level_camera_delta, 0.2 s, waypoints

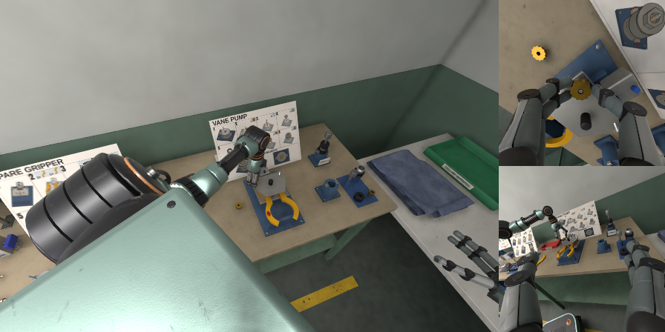R 514 554 177, -56 16 81, 80 33 50, 126, tips 0 -75 146, 12 74 147, -12 74 147. L 24 730 528, 0 100 0, 38 0 93, 28, tips 0 23 146, 12 -22 147, -12 -22 147. Base. Head 46 51. Camera 1701, 0 77 63, 100 0 0

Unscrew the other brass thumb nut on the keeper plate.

R500500500500500500500 L500500500500498500482t500494499i500505499m500505500 B500500500
